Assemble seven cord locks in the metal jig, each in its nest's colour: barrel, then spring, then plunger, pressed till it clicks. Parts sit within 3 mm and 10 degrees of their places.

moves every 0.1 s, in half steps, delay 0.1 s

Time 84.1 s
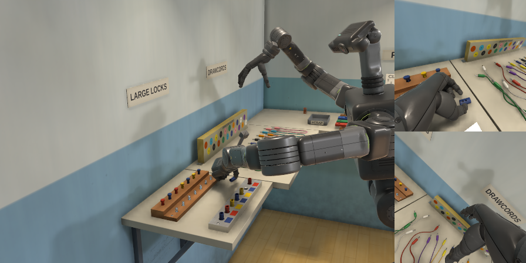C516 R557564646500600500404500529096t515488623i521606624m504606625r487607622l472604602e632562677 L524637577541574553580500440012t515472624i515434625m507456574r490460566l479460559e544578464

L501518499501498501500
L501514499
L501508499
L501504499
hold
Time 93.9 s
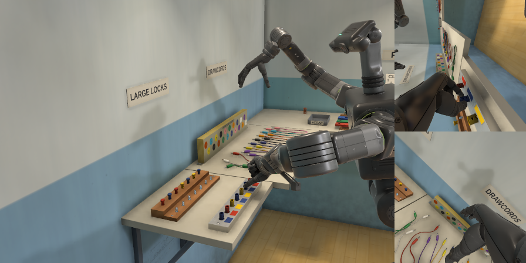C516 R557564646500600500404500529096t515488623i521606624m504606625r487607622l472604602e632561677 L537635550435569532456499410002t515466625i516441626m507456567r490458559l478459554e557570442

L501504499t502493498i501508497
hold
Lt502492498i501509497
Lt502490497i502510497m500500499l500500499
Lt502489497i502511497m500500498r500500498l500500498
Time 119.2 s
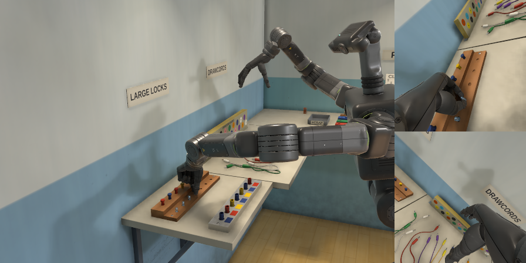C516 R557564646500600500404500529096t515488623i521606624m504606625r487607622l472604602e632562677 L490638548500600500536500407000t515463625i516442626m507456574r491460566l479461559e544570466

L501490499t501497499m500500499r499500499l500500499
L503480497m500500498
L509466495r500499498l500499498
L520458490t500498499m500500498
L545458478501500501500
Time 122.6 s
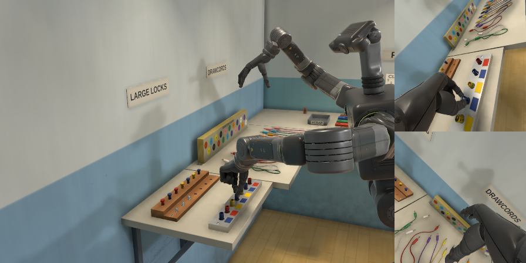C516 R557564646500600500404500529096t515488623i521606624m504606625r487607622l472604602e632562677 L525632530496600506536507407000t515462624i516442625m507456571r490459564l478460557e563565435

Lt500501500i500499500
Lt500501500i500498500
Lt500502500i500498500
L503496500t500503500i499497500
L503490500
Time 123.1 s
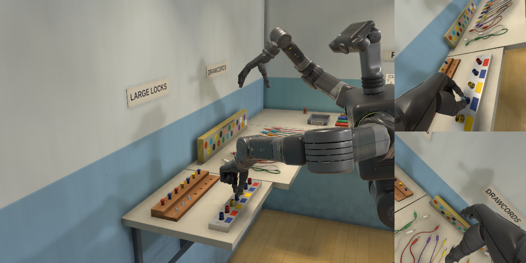C516 R557564646500600500404500529096t515488623i521606624m504606625r487607622l472604602e632562677 L525632530496600506536507407000t515464624i516440625m507456571r490459564l478460557e564565435

L500484500t500503500i500499500
L496482501m500500501r500500501l500500501
L489484502t500502500m500500502r500500502
L463490507499500499500
L434496511497500497500m499500502l500500501
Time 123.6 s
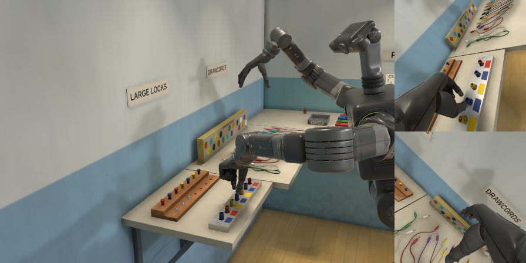C516 R557564646500600500404500529096t515488623i521606624m504606625r487607622l472604602e632562677 L524629530496600506536507407005t515467624i516439625m507456572r490459564l478460558e563564435

L407498517497500497500r500501501e455496552
L393500520496500498500e449496566
L387498519496500498500l501501501
L393502520496500498500
L410512515496500498500
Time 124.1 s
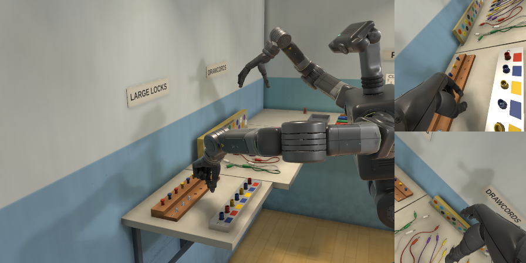C516 R557564646500600500404500529096t515488623i521606624m504606625r487607622l472604602e632561677 L500629535499600503536503407005t515468624i516439625m506456574r490460566l478460559e552564449

L429520511
L459528505
L483532502499500501500
L497526500e495510510
L501516499e498504504
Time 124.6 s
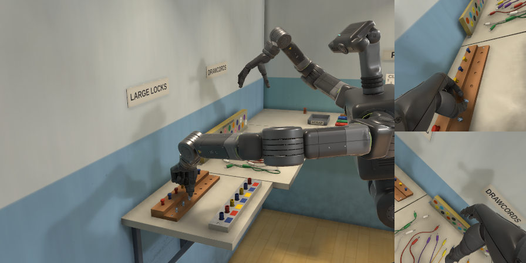C516 R557564646500600500404500529096t515488623i521606624m504606625r487607622l472604602e632562677 L485635538501600500535500406005t515468624i516439625m506456574r490460566l479461560e545571461

L501508499e500500503
hold
hold
hold
Lt500495500i500504500
L501498499
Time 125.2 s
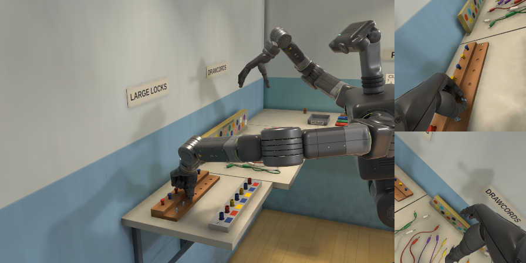C516 R557564646500600500404500529096t515488623i521606624m504606625r487607622l472604602e632561677 L485638538500600500535500406005t515468624i516439625m506456574r490460566l479461560e545571461

Lt500495500i500505500
Lt500495500i500505500
Lt500497500
Lt500498499i500502499m500500499r500500499l500500499
L501490499t501498499m500500498r500499498
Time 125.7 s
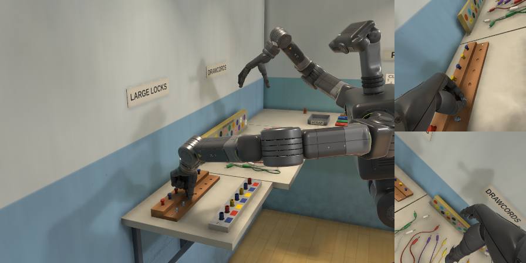C516 R557564646500600500404500529096t515488623i521606624m504606625r487607622l472604602e632561677 L485638537500600500535500406000t515463625i516443626m506456574r490460566l479461560e545571461

L504480499l500499498
L510466496m500500498r500499498
L520458490
L545458478501498501500
L571466465504498502500
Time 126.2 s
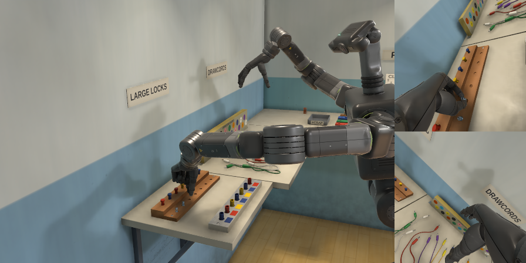C516 R557564646500600500404500529096t515488623i521606624m504606625r487607622l472604602e632561677 L486632537500600500535500406000t515463625i516443625m506456572r490459564l479460558e546569459

L591482454e550480421
L598494450503500500500e557486420
L601498450503502500500
L595500453506502500500
L575500463
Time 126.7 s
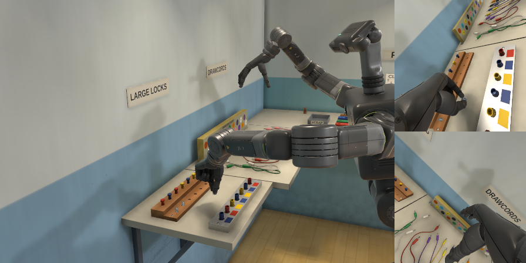C516 R557564646500600500404500529096t515488623i521606624m504606625r487607622l472604602e632561677 L508628526498600503536503407000t515463625i516443625m506456572r490459564l479460558e560565439

L553500475
L529502487
L512506495
hold
hold
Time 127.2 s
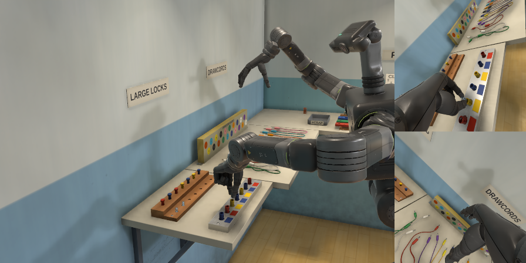C516 R557564646500600500404500529096t515488623i521606624m504606625r487607622l472604602e632561677 L520629520498600505536505407000t515463625i516443625m506456572r490459564l479460558e568568430

hold
hold
hold
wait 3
L501500499497500500500
L501502499493500498500
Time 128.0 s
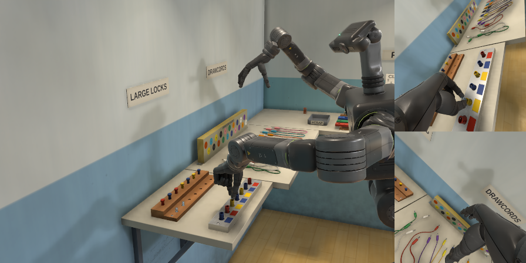C516 R557564646500600500404500529096t515488623i521606624m504606625r487607622l472604602e632561677 L520629520498600505536505407000t515463625i516443625m506456572r490459564l479460558e568568430

L501504499
L500506500
L501506499
L501506499
L503506500
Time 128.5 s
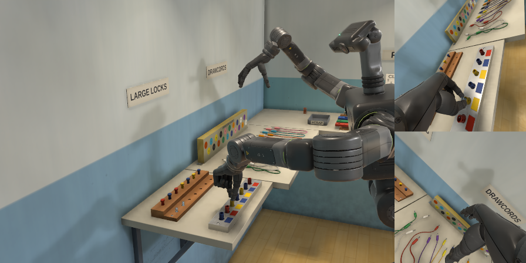C516 R557564646500600500404500529096t515488623i521606624m504606625r487607622l472604602e632561677 L519631520499600502536502407000t515463625i516443625m506456572r490459564l479460558e567568431

L501506501
L501504501
L501500499
hold
Lt499498499
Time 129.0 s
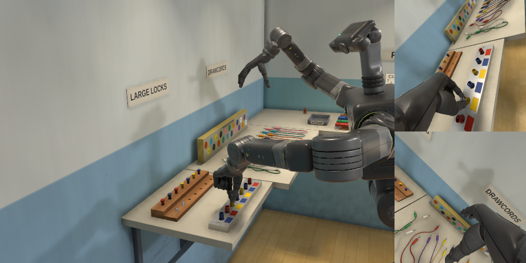C516 R557564646500600500404500529096t515488623i521606624m504606625r487607622l472604602e632561677 L519632520499600502536502407000t515463625i516443625m506456572r490459564l479460558e567568431

hold
Lt500499500i500501500
Lt501500500i500500501
L501496499t501501500i500499500
Lt501502500i500498499e500494500
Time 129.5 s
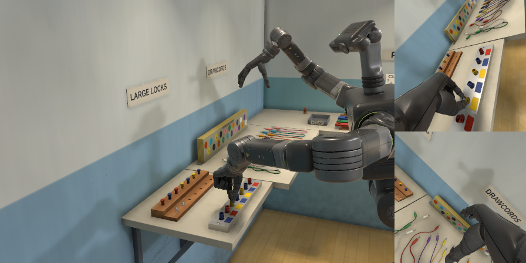C516 R557564646500600500404500529096t515488623i521606624m504606625r487607622l472604602e632561677 L519632520499600502536502407000t515464625i516442626m506456572r490459564l479460558e567568431

Lt500503500i500497499
L501498501t500503500i499496500
L501494501t500503500m500500501r500500501
L503486500m500500502l500501501
L500482500r500500502
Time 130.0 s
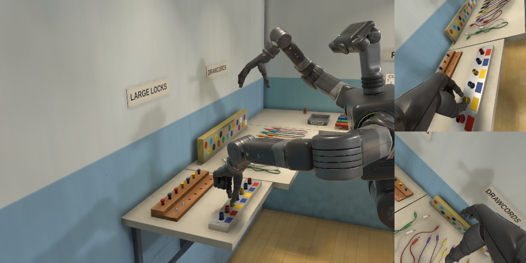C516 R557564646500600500404500529096t515488623i521606624m504606625r487607622l472604602e631562677 L519632520499600502536502407005t515468625i515439625m506456572r491459564l479460558e567567432

L496482501i500499500l500500501
L476488503m500500501r500501501l500500501
L449492509
L420498514499500499500e454492548
L400498519e445494561
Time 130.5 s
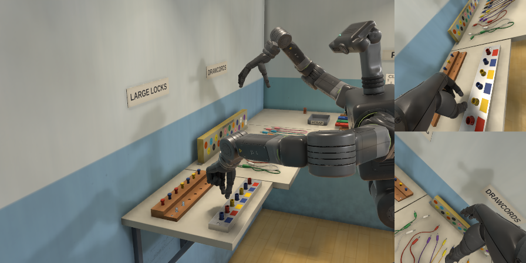C516 R557564646500600500404500529096t515488623i521606624m504606625r487607622l472604602e631562677 L512629521500600502536502407006t515468625i516439625m506456574r491460566l479461559e564566434

L390498520e442502570
L390500520499500501500e445512573
L399506517e450516573
L417516514
L446524509
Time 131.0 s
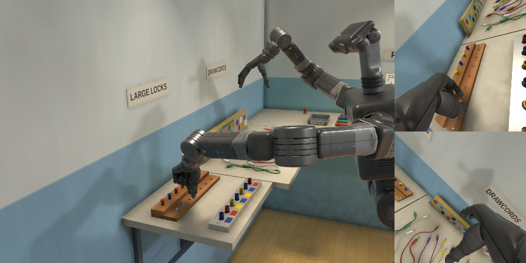C516 R557564646500600500404500529096t515488623i521606624m504606625r487607622l472604602e632562677 L485630526501600500535500406006t515468625i516438625m506456574r491460566l479461559e550568452

L473532503
L492528500
L499520499
L503512500
hold
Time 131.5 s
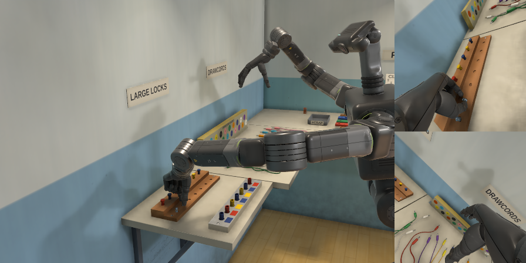C516 R557564646500600500404500529096t515488623i521606624m504606625r487607622l472604602e632561677 L480637527500600500536500407006t515468625i516438625m506456574r491460566l479461559e546573458

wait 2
L501498499t500497500i500503500
L501500499t500494500i500505500
hold
Lt500495500i501505500
Li501505500
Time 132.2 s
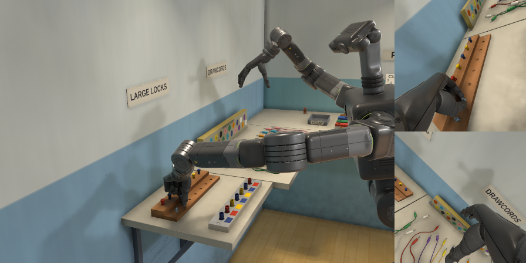C516 R557564646500600500404500529096t515488623i521606624m504606625r487607622l472604602e632562677 L480638527500600500536500407000t515464625i516442626m506456574r491460566l479461559e546573458

L503496500t500498499i500503499m500500499
L503488500t500497499m500500498r499499499l500500499
L504480499t500497499i500501499r499499498
L509466495m500500498l500500498
L520458490
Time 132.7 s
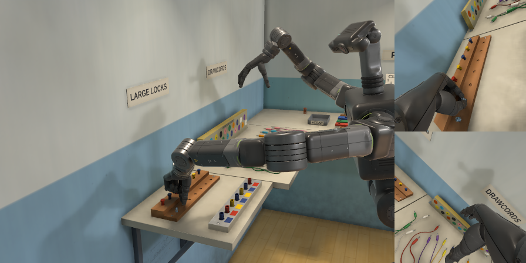C516 R557564646500600500404500529096t515488623i521606624m504606625r487607622l472604602e632562677 L480636527500600500536500407000t515463625i516443626m506456573r490459565l478461559e547573458

L545460478e527472456
L571468465501498501500e542472434
L591480454504498502500e557482417
L598490450506500500500
L601500450506502500500
